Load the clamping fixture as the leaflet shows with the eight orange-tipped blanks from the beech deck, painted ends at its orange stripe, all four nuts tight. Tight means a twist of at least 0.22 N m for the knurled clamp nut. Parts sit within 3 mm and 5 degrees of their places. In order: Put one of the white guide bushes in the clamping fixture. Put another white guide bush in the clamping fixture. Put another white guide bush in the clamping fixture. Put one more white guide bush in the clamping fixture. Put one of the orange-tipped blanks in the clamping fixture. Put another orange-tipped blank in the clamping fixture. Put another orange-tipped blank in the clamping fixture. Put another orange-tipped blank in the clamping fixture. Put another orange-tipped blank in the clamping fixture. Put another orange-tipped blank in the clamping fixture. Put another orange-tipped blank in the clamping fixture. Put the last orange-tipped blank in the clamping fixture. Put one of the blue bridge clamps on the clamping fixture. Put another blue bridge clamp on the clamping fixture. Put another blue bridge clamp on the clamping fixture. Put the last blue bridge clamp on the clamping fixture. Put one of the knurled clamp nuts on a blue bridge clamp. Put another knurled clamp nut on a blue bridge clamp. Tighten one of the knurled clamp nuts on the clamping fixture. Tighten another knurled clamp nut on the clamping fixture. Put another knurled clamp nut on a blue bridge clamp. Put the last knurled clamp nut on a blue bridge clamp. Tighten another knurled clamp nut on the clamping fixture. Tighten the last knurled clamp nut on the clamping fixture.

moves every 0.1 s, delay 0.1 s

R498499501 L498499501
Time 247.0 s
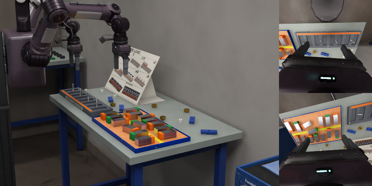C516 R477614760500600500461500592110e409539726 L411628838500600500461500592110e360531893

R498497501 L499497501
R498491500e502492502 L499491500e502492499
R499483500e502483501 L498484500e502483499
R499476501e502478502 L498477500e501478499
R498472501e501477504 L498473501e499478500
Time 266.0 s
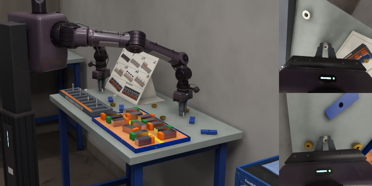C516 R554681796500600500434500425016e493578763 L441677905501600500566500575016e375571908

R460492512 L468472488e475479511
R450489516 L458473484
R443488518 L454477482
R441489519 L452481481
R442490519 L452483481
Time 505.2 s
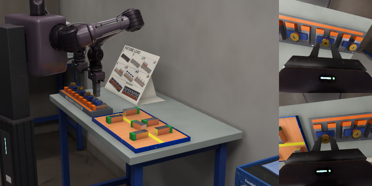C516 R443660812500600500452500587029e490555769 L415658862500600500443500582039e354563894

R499506499501499500500 L498513499
R500506500501498500500 L499512499
R500506499 L500508499
R499506499 L500504499
R499505499
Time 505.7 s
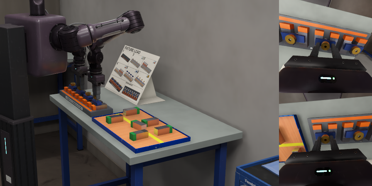C516 R443664812500600501450500586029e491557770 L415664862500600500443500582039e355566894

R499503499
hold
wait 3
L498500500
hold
hold
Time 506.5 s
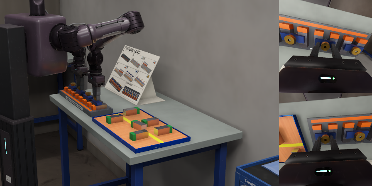C516 R443664812501600501450500586029e491558770 L414664863500600500443500582039e355567894

hold
L500499499500500500478
hold
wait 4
R499501499500510500500 L498499500500510500500
R499501499500529501500 L498500500500529500500
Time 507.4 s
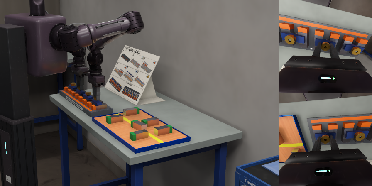C516 R443664812501600501451500587029e491558770 L415664862500600500444500583029e355566894

R499500499500544501500 L498500500500544500500e503492499
R499500499500553500500 L499500500500552500500
R499501499500556500500 L499500500500556500500e505489498
R499501499500557501500 L499500500500558500500
R499501499500557500500 L499500500500558500500
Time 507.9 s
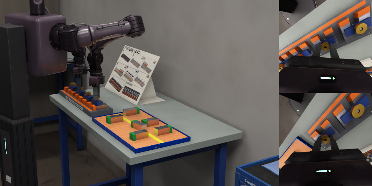C516 R443664812500600500538500592029e492564768 L415664862500600500530500595029e357561893

R499501499500558500500 L499500500500557500500e503489498
R499501499500558500500e502509497 L498500500500557500500
R500501499500557500500 L498500499500557500500
R500501500500557500500e500498500 L498500499500558500500e506489496
R500501500501557500500e499497501 L498500499500557500500
